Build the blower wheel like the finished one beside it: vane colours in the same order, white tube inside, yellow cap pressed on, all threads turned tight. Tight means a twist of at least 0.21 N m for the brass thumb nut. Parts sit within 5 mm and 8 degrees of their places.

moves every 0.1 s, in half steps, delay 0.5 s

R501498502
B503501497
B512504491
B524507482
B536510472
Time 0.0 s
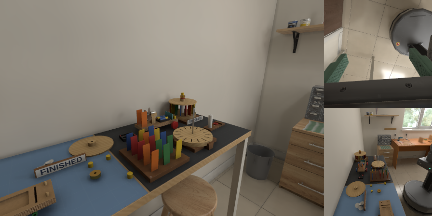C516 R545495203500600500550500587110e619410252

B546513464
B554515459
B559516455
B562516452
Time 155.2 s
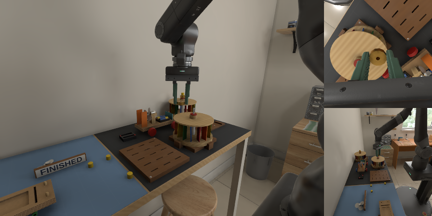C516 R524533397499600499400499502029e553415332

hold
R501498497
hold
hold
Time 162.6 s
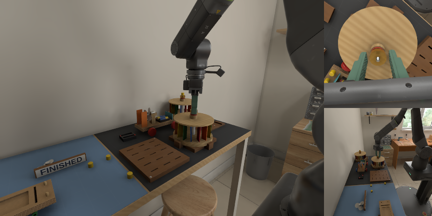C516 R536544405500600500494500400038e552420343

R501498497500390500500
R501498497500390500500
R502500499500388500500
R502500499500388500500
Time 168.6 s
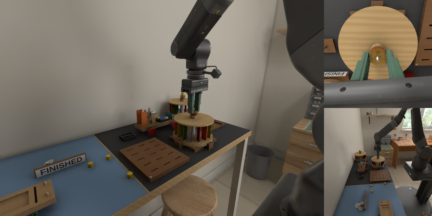C516 R536544405500600500428500431029e552420343

R501502497500500500509
hold
hold
hold
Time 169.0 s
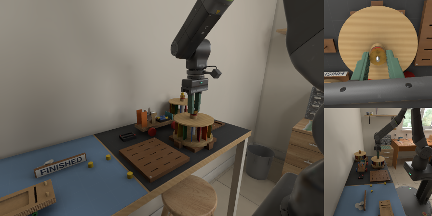C516 R536544405500600500428500431029e552420343

R502498499500478500500
R502496499500448500500
R502496499500420500500
R499498498500400500500
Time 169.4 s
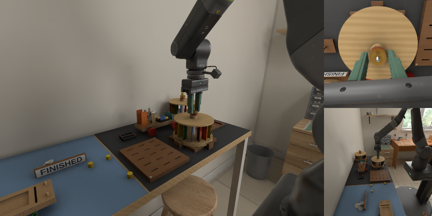C516 R536545405500600500428500431039e552420343

R499498498500392500500
R501498497500390500500
R501498497500388500500
R501500497500388500500
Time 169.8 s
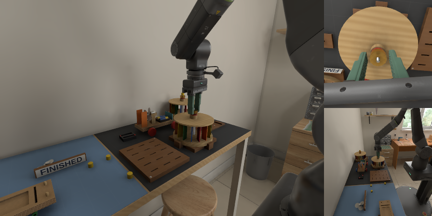C516 R536545405500600500442500419038e552420343

R502500499500388500500
R502498499500388500500
R499498498500388500500
R499498498500388500500
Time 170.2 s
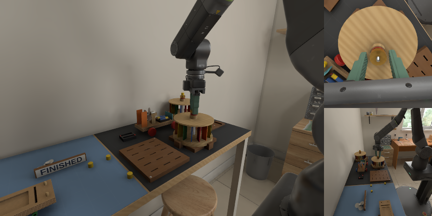C516 R536544405500600500515500401038e552420343

R501500497500388500500
R502500499500390500500
R502498499500390500500
R501498497500388500500
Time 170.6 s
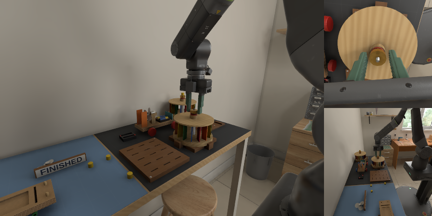C516 R536545405500600500584500445038e552420343

R501498497500388500500
R499500498500388500500
R500500500500388500500
R501498497500388500500
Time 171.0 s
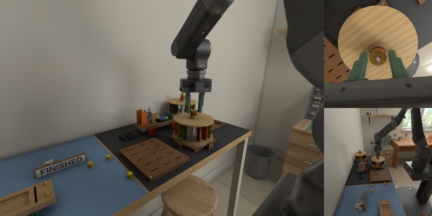C516 R536545405500600500597500525038e552420343

R501498497500388500500
R501498497502388499500
R502498499502390499500
R501498497500390500500
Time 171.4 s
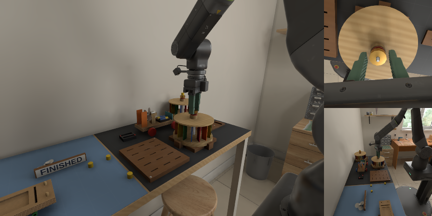C516 R536545405500600500547500588038e552420343

R501500497500388500500
R499500498500388500500
R500498500500402500500
R502498499500426500462
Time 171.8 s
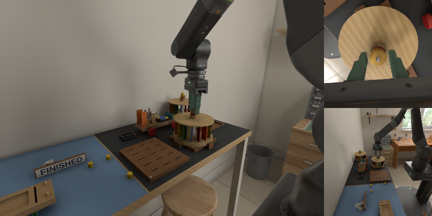C516 R536545405500600500466500594038e552420343

R501498497500454500500
R501498497
hold
hold
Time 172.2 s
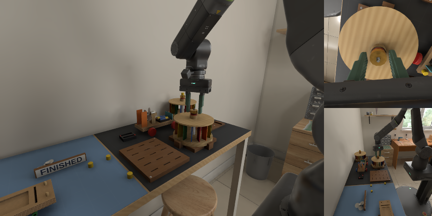C516 R536545405500600500408500538038e552420343

R502500499500520500500
R501502497500552500500
R501502497500580500500
R501502497500600500500
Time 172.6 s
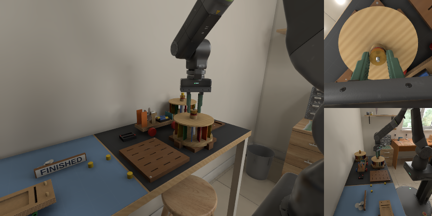C516 R536545405500600500400500501029e552420343

R501502497500610500500
R502502499500612500500
R502502499500612500500
R502502499500612500500
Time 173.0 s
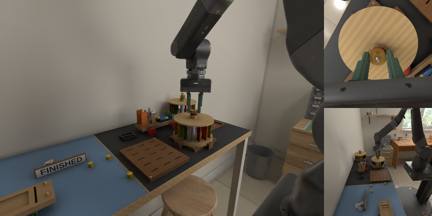C516 R536545405500600500402500519029e552420343

R501502497500612500500
R501502497500612500500
R502502499500614500500
R502502499500614500500
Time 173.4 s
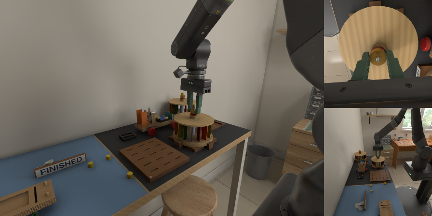C516 R536545405500600500443500582029e552420343

R502502499500612500500
R502502499500612500500
R502502499500612500500
R502502499500612500500
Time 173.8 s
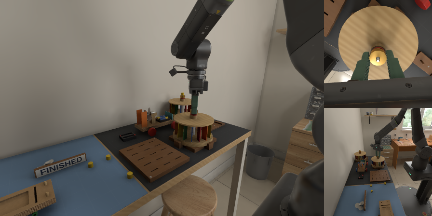C516 R536545405500600500522500598029e552420343

R502502499500612500500
R502502499500614500500
R502502499500614500500
R502502499500612500500
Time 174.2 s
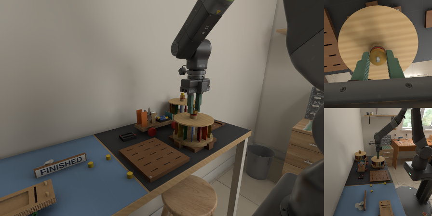C516 R536545405500600500587500549029e552420343

R502502499500612500500
R502502499500612500500
R502502499500612500500
R502502499500612500500
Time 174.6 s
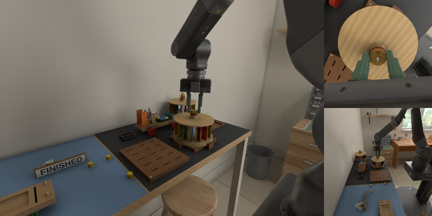C516 R536545405500600500595500469029e552420343

R502502499500614500500
R502502499500614500500
R502502499500598500500
R502502499500574500500
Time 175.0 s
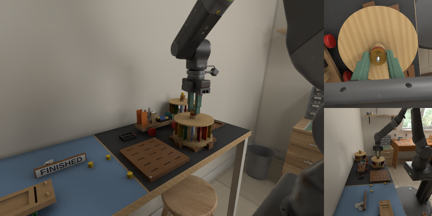C516 R536545405500600500541500409029e552420343

R502502499500546500500
R502502499500522500500
hold
hold
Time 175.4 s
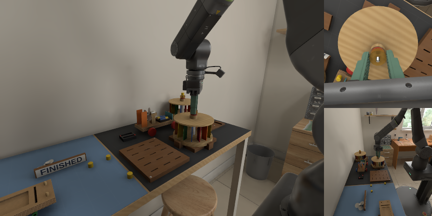C516 R536545405500600500460500408029e552420343

hold
hold
hold
hold
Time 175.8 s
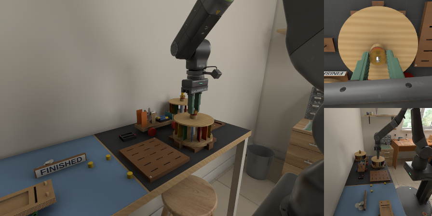C516 R536545405500600500429500430029e552420343

hold
hold
R502502499500500500510
R502502499500500500509
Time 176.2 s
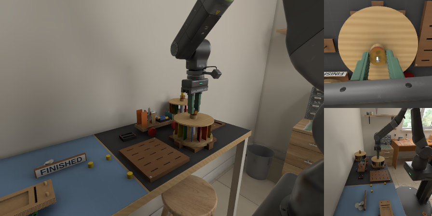C516 R536545405500600500429500430029e552420343

hold
hold
hold
hold
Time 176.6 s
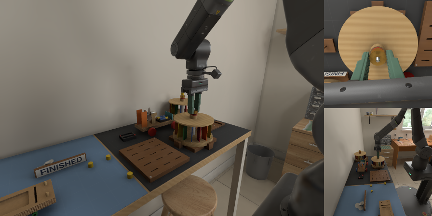C516 R536545405500600500429500430029e552420343

R501498497500488500500
R501496497500458500500
R499496498500428500500
R499496498500404500500
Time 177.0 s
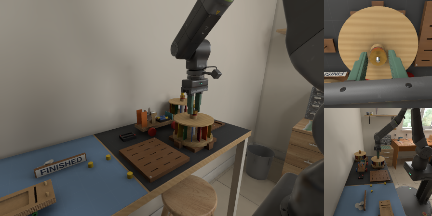C516 R536545405500600500429500430038e552420343

R499498498500392500500
R501500497500390500500
R501500497500388500500
R502498499500388500500
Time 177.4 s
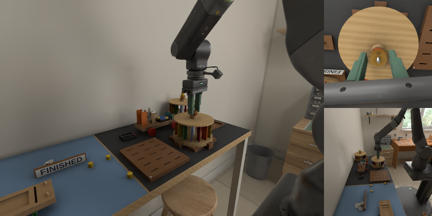C516 R536545405500600500439500421038e552420343

R502498499500388500500
R501498497500388500500
R501498497500388500500
R499498498500390500500
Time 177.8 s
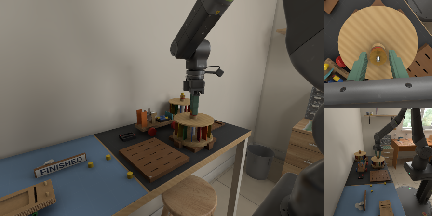C516 R536545405501600500510500401038e552420343

R500500500500390500500
R501500497500388500500
R501500497500388500500
R501498497500388500500
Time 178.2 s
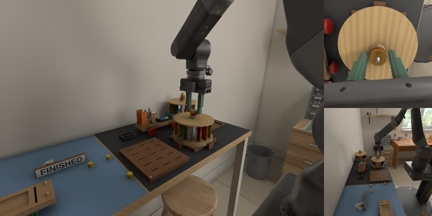C516 R536545405500600500581500441038e552420343

R502498499500388500500
R502498499500388500500
R501498497500388500500
R499500498500390500500
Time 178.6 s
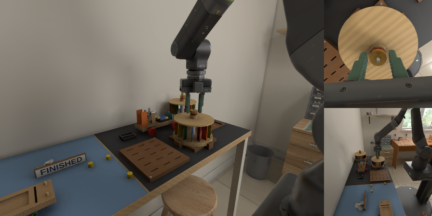C516 R536545405500600500598500520038e552420343

R499500498502390499500
R501498497502388499500
R501498497500388500500
R502498499500388500500
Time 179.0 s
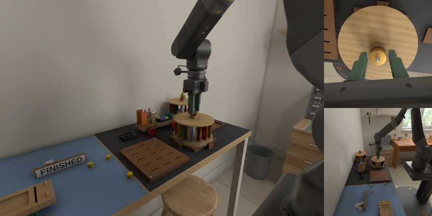C516 R536545405499600500551500586038e552420343

R502500499500388500500
R501498497500388500500
R499498498500398500500
R499498498500418500500
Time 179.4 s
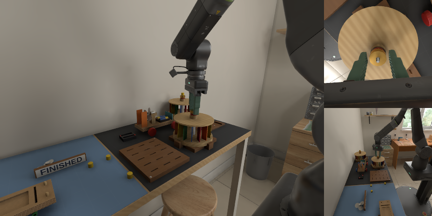C516 R535545405500600500471500596038e552420343

R502500499500444500462
R502500499500474500500
R501498497
hold
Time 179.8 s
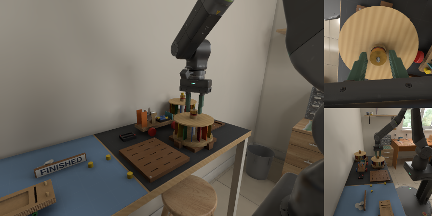C516 R536545405500600500410500543038e552420343

R501498497
hold
R501498497500512500500
R501500497500542500500
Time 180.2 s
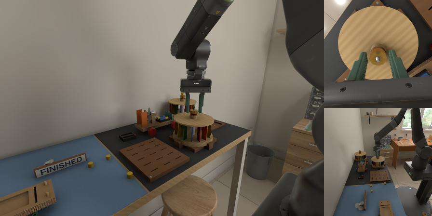C516 R536545405500600499400500501030e552420343

R501500497500572500500
R501500497502594499500
R501500497502606499500
R501500497500612500500
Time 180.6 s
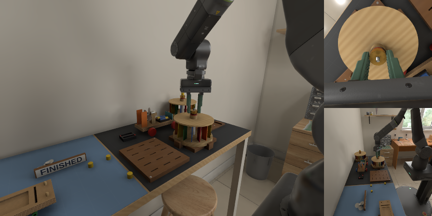C516 R536545405500600499400500501029e552420343

R499500498500612500500
R499500498500612500500
R499500498500612500500
R499500498500612500500
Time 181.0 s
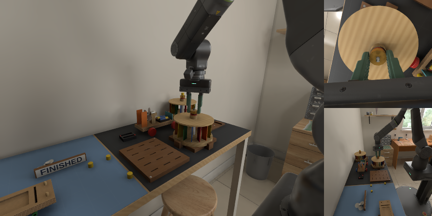C516 R536545405500600500412500547029e552420343

R499500498500612500500
R500500500500612500500
R500500500500612500500
R500500500500612500500
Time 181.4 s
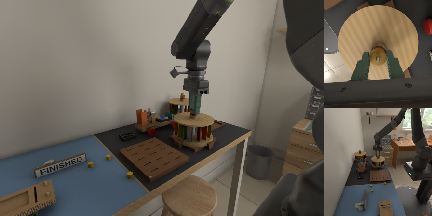C516 R536545405500600500475500597029e552420343

R500500500502612499500
R500500500502610499500
R500500500500610500500
R500500500500612500500
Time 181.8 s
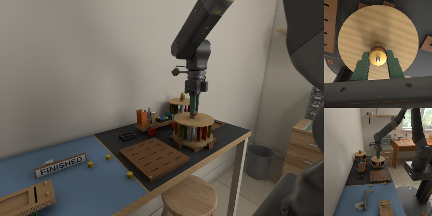C516 R536545405500600500555500584029e552420343

R502500499502612499500
R502500499502612499500
R502500499500612500500
R502500499500612500500
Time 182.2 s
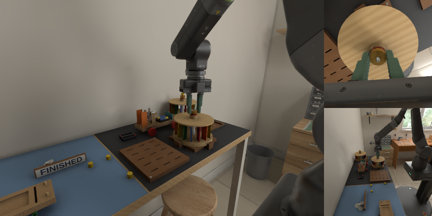C516 R536545405500600500599500516029e552420343

R502500499500612500500
R502500499500612500500
R502500499500612500500
R502500499500612500500
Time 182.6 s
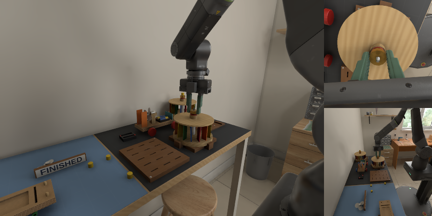C516 R535545405500600500578500438029e552420343

R501500497500602500500
R501500497500582500500
R501500497500556500500
R501500497500526500500
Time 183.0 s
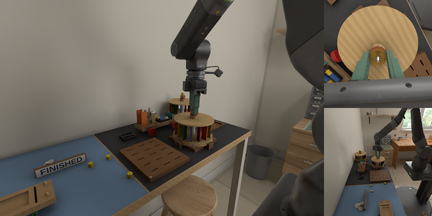C516 R535545405500600500506500400029e552420343

hold
hold
R501500497500500500500
hold
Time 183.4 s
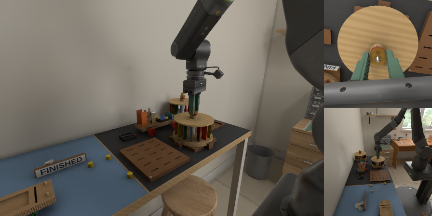C516 R535545406500600500438500422029e552420343

hold
hold
hold
hold
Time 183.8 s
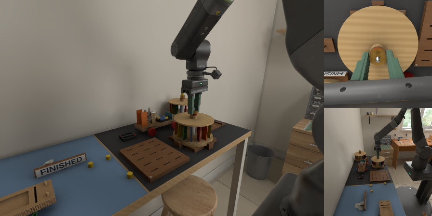C516 R535545406500600500429500429029e552420343

R501500497500500500510
R501500497500500500509
hold
hold
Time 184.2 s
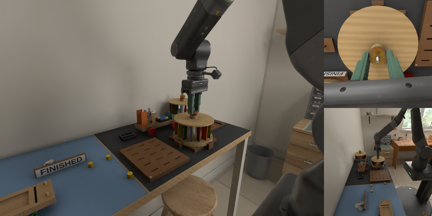C516 R535545406500600500429500430029e552420343

hold
R502498499500476500500
R502496499500444500500
R502496499500416500500
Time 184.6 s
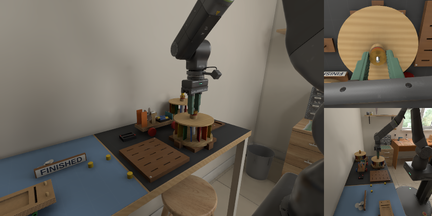C516 R535545406500600500429500430029e552420343

R501498497500396500500
R499498498500388500500
R499498498500386500500
R502498499500386500500
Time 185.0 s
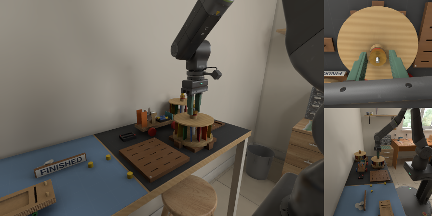C516 R536545405500600500434500425038e552420343

R502500499500386500500
R501500497500386500500
R501498497500386500500
R501498497500386500500
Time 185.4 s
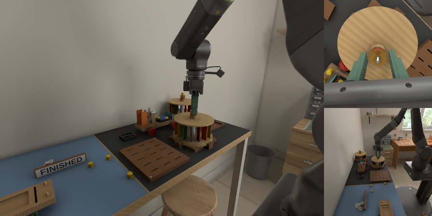C516 R536545405500600500500500400038e552420343

R499498498500386500500
R499498498500384500500
R502498499500384500500
R502500499500386500500
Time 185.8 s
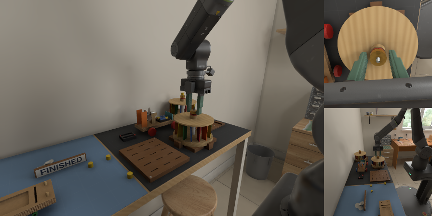C516 R536545405500600500575500434038e552420343

R501500497500386500500
R501498497500386500500
R501498497500386500500
R500498500500402500500
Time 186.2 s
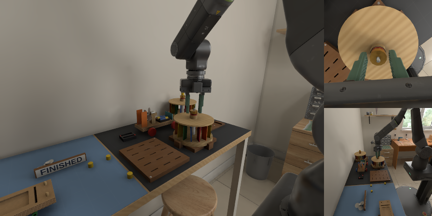C516 R535545405500600500599500514038e552420343

R500500500500426500462
R501500497500456500500
hold
hold
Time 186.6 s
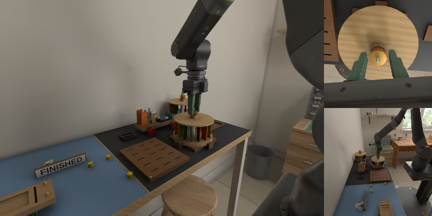C516 R536545405500600500555500584038e552420343

hold
hold
hold
R502498499500524500500
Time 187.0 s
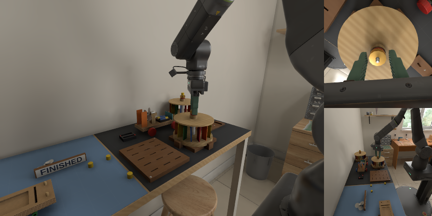C516 R536545405500600500502500600038e552420343

R502500499500556500500
R501500497500586500500
R501500497500604500500
R499500498500612500500
